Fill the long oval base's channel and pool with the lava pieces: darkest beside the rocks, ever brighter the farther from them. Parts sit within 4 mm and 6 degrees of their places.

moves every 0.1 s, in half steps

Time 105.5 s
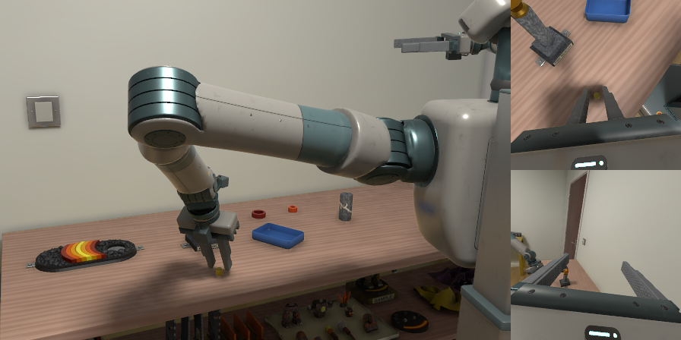C515 R598503611401507512511492599128e728555593 L480634529515589544594500467032e468525430

L501502498
hold
hold
hold
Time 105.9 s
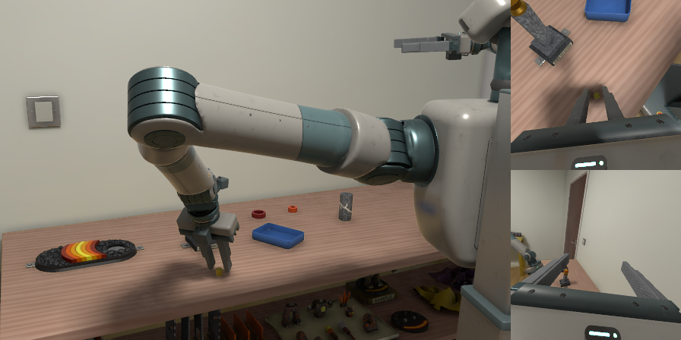C515 R599503611401507512511492599128e728555593 L480635529515589544594500467032e467525430

L503498500500500500478
hold
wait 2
L502496497
L502496497500500500495
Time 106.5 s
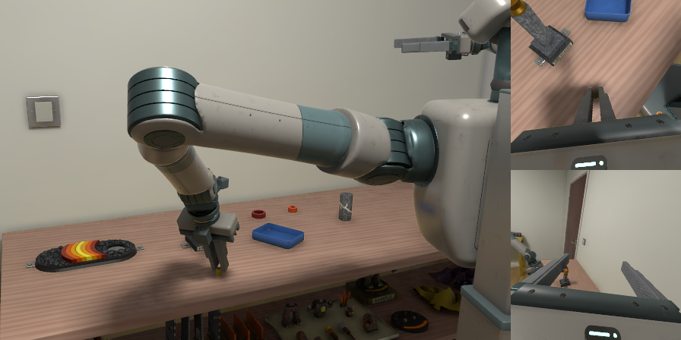C515 R599503611401507512511492599128e728555593 L481635529515589544594500467014e467525430

hold
L501498498
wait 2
L501478498
L500460500
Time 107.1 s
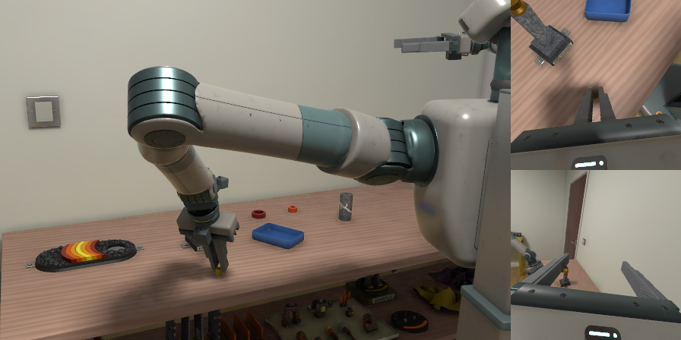C515 R598503611401507512511492599128e728555593 L480634529515589544595500467014e468525430

L481450509500490500500
L457452518500476500500
L422462532500460500500e498502503
L396472543502446501500e488510516
